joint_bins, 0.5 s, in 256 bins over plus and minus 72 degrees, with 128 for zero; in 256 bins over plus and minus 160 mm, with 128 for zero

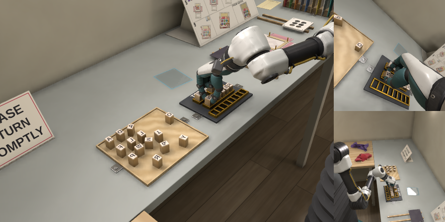R joints -15 19 104 -18 -79 77, 316 -417 40, 0 0 -100, 37 -93 0, 7, tips 15 31 124, 16 62 125, 7 45 63, -10 43 55, -22 42 50. Torso joints 456. Base. Camera 737 274 604, -31 -74 -60, -91 41 -3

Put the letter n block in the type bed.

128 128 127 127 129 128 0 128 124 129 128 132 130 128 128 128 128 128 128 128 128 128 128 128 128 128
